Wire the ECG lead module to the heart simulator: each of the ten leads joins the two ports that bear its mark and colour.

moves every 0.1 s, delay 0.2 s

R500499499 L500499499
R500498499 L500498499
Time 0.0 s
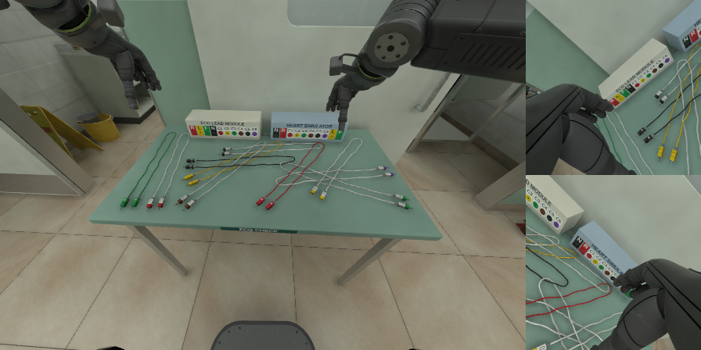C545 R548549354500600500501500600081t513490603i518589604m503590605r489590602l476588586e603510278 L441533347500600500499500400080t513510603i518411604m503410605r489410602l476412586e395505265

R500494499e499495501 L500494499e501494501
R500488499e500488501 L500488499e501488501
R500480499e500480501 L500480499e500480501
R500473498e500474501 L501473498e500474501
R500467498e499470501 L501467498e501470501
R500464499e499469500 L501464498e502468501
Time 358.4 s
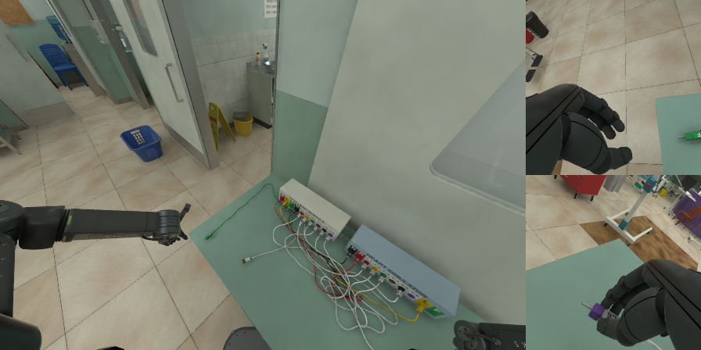C545 R628682228512599490457496410008t513529604i519549605m506549605r491535547l482535543e629568244 L425658327529595508593474474017t513476605i520446605m505446605r492467556l482467550e389562283

R493499526498475500500
R494499526498475500500
R493499527498475500500
R493499527497474500500
R493500527498474499500
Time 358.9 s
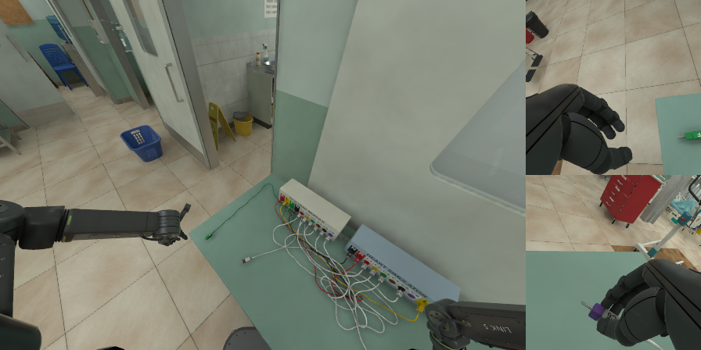C545 R626682238515599491489493401008t513529604i519549605m506549605r491535547l482535543e628570249 L425658327529595508593474474017t513476605i520446605m505446605r492467556l482467550e389562283

R493500526498474499500
R493500526498475499500
R493499526498475499500
R493499526498475499500
R492499525498474499500
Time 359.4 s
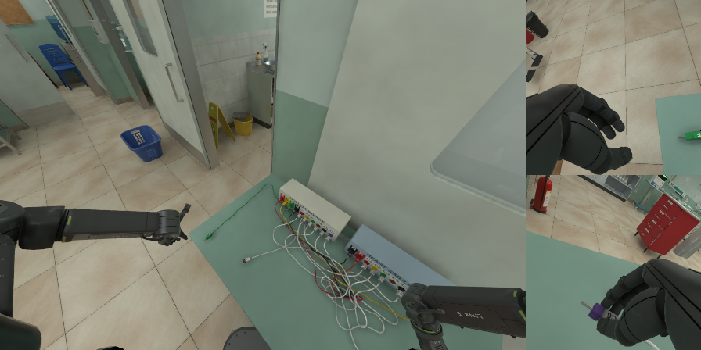C545 R624682249518598494523489403008t513529604i519549605m506549605r491535547l482535543e625573255 L425658327529595508593474474017t513476605i520446605m505446605r492467556l482467550e389562283

R493499526498474498500
R493500526498475498500t501517493m499493497r500501499
R496503525498477498500
R498508524499480499500
R502514522499485499500e487512518
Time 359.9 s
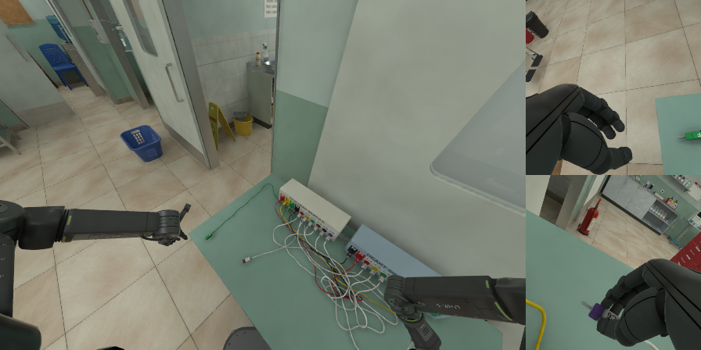C545 R621682259521598497554486417008t512529604i519549605m506549605r491535547l482535543e622576261 L425658327529595508593474474017t513476605i520446605m505446605r492467556l482467550e389562283

R505517519500489499500
R506517514
R506514510
hold
hold
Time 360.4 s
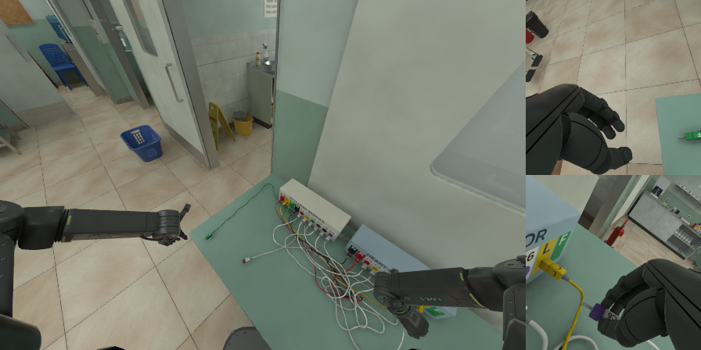C545 R622687268523597500570484430008t512529604i519549605m505550605r492536547l482535543e617581267 L425658327529595508593474474017t513476605i520446605m505446605r492467556l482467550e389562283

hold
hold
hold
R503500503
R508501507500501500500
R515502515501502499500
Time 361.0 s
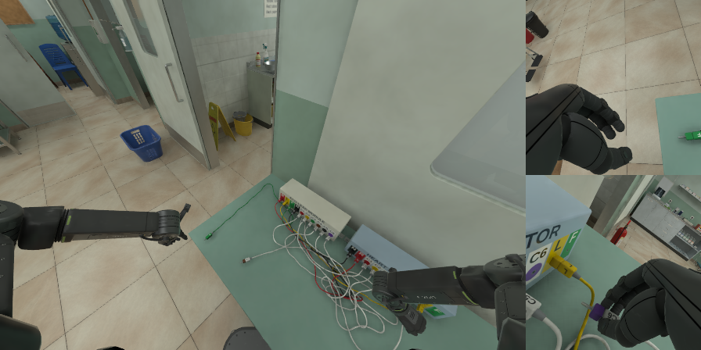C545 R623689269523597501570484431008t512529604i519549605m505550605r492536547l482535543e617582268 L425658327529595508593474474017t513476605i520446605m505446605r492467556l482467550e389562283

R521503521501503499500
R523503523501503498500
R522502522
R518501517
R514499513
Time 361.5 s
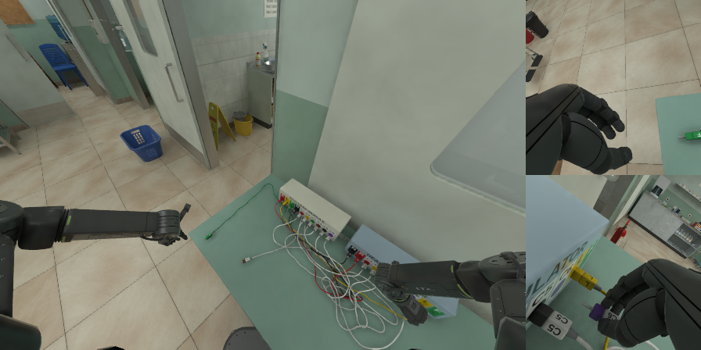C545 R630690276524597500568484429008t512529604i519549605m505550605r492536547l482535543e616583269 L425658327529595508593474474017t513476605i520446605m505446605r492467556l482467550e389562283

R510499509501500500500
R506499506
hold
hold
R501500501
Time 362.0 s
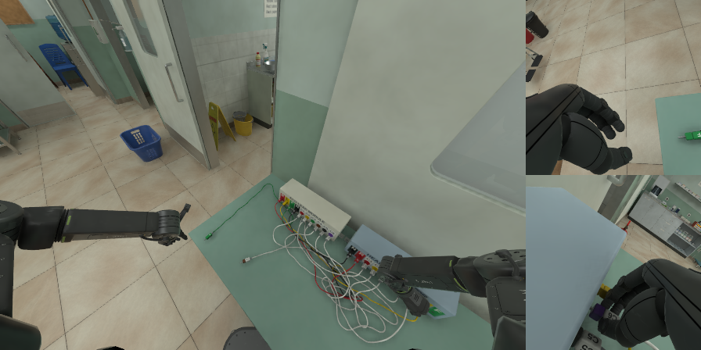C545 R634690280524597501567484428008t511529604i519549605m505550605r492536547l482535543e615583270 L425658327529595508593474474017t513476605i520446605m505446605r492467556l482467550e389562283

hold
R501500500
Rt503516494m500492496
Rt504521491i498488495m499489495
R501500500500502500500t507534481i497481491m499482490r500500501l500500501
R501500501500504500500t509543470i496476487m498478486
R502500502501506499500i496476487m499478486
R502500503501506499500t509543469i495476487m499477486l500500499
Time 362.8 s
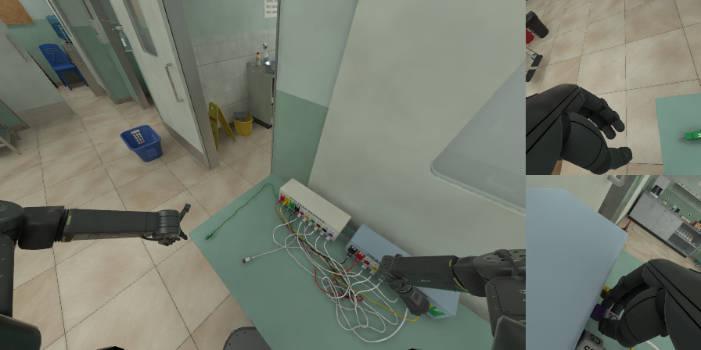C545 R635690281524597501567484428007t511529604i519549605m505549605r492536547l482535543e615583270 L425658327529595508593474474017t513476605i520446605m505446605r492467556l482467550e389562283

R504500505501506499500r500501499
R504500505501506500500
R504500506501506500500
R505500506
R505500507500503500500
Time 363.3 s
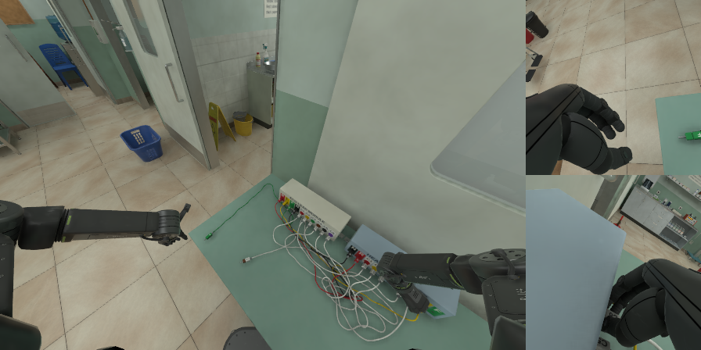C545 R636690282525597499561484422006t510530603i520548605m506550605r492537547l481535543e614584271 L425658327529595508593474474017t513476605i520446605m505446605r492467556l482467550e389562283

R506500507t511542470m498476485
R505501507
hold
hold
Rt512542470m498475484
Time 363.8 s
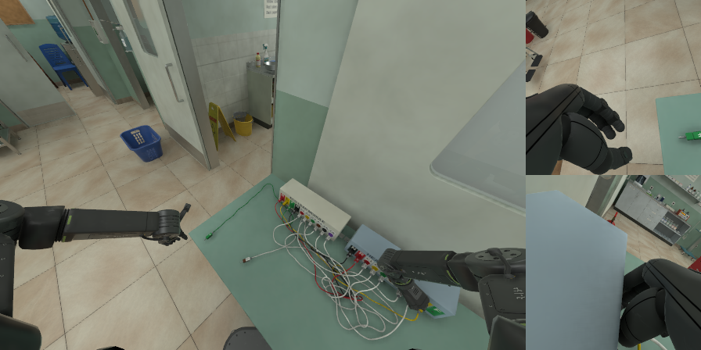C545 R637690284525597498558484420006t510531603i520548605m505550605r492537547l481535542e613585272 L425658328529595508593474474017t513476605i520446605m505446605r492467556l482467550e389562283

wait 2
R502501503t507525489i497487494m499486493
R500501501t499500500i500499500m499500500
R499501500501498500500t500499500i500501500m499501500
R498501498500496500500t500498500i500501500m499501500
R498500498500494500500i500501499m500501499
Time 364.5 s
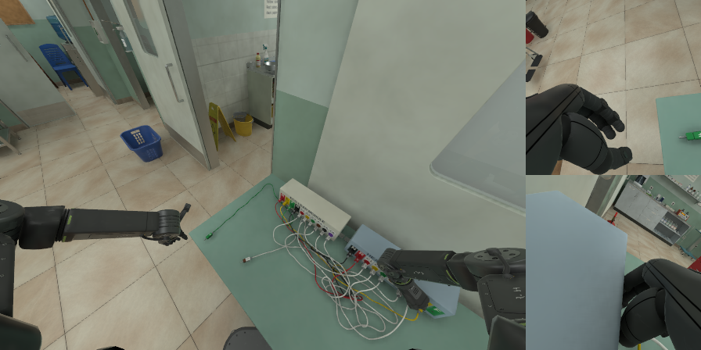C545 R637690284525597498558484420007t509530603i520549605m506551606r492537547l481535542e614585273 L426658328529595508593474474017t513476605i520446605m505446605r492467556l482467550e389562284

R498499497500493500500t501497499i500501499m500501499
R497496497500494501500t500496500i500503500m500503500
R495491496500495501500t500497500i500502500m500502500
R489482490500496501500m500501500
R481475482500496500500t500498500i500499500m500499500r500500501l500500501
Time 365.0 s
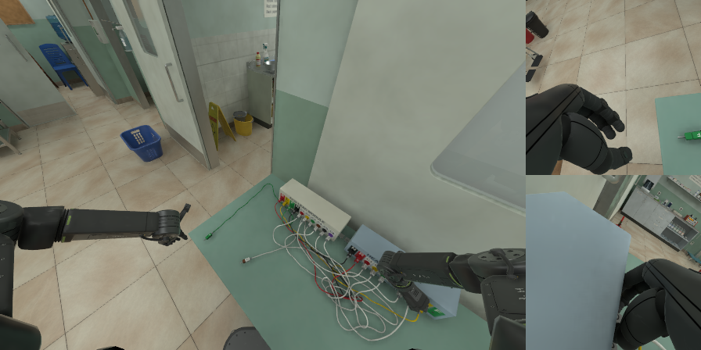C545 R636690283525597500563484424014t510527603i521553605m505554605r492537547l481535542e614584271 L425658327529595508593474474017t513476605i520446605m505446605r492467556l482467550e389562282

R472469472t502499501i500499500r500498503l500499503
R467469465500498500500i499500500r500497504l501498503
R469473467t503500501r500499503l501499503
R476480474r500500502e508488492
R485488484r500500502l500500501
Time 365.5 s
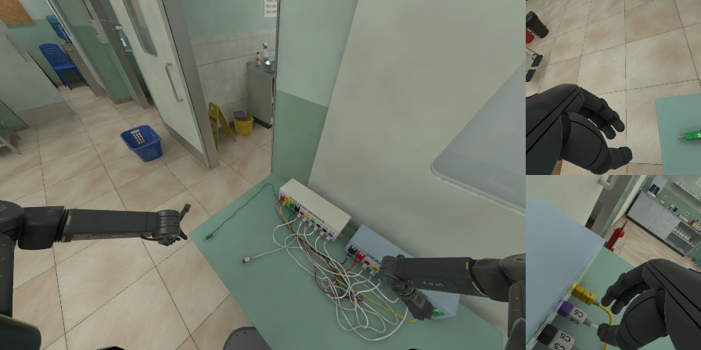C545 R629681276524597501567484427017t511524604i521553605m505554606r492535549l481534545e620577266 L425658327529595508593474474017t513476605i520446605m505446605r492467556l482467550e389562282

R493495492499500500500l500500501
Rr500500502l500500501
Rr500500502l500500501
Rl500500501
Rr500500502l500500501
